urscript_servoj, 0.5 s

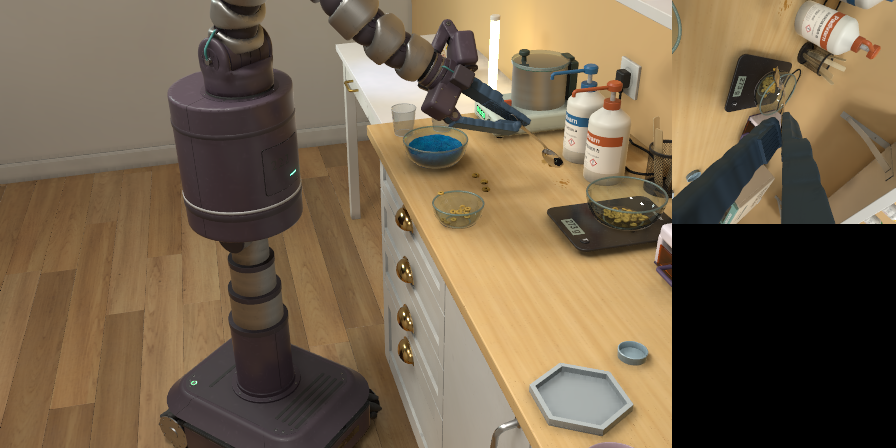R joints 7 11 15 28 84 8 -93, 701 34 218, 70 45 -56, -1 79 62, 3. Torso joints 271. Camera 1255 -1300 831, -52 69 -50, 82 57 -5
servoj([0.1152, 0.1837, 0.2672, 0.4895, 1.4619, 0.1311, -1.6187])
rq_move(248)
set_torso([0.271])

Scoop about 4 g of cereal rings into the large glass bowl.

servoj([0.2021, 0.1403, 0.0777, 0.5178, 1.4500, 0.1407, -0.9411])
rq_move(255)
